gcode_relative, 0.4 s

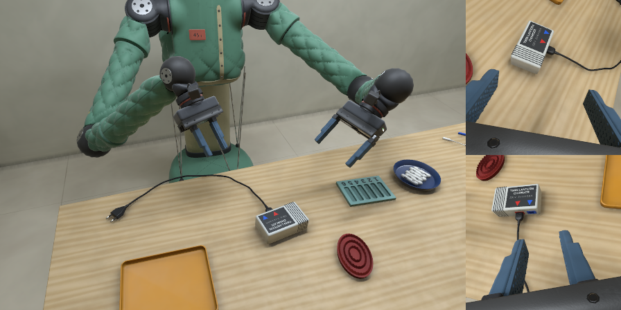R 832 -80 984, 64 33 -70, 42 -91 -5, 36. L 890 215 976, 25 -72 -64, -93 -37 6, 95. Camera 1454 -162 1478, -76 15 -64, 20 98 0

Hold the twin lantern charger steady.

T1 G91 G1 X38.6 Y74.7 Z-44.3 A-6.0 B11.9 C-6.2 S35.8
T2 G91 G1 X40.9 Y-50.4 Z-48.8 A12.5 B2.6 C-5.2 S95.0
